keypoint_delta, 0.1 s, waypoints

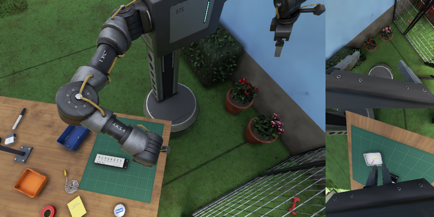R -106 774 183, -14 94 30, 32 33 -89, 13. L 475 500 557, 41 91 8, -37 24 -90, 110. Base. Camera 883, -2 89 45, 100 3 0

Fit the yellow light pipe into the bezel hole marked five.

R500506500503495510487496507 L498499503501499499502500498 B500500500
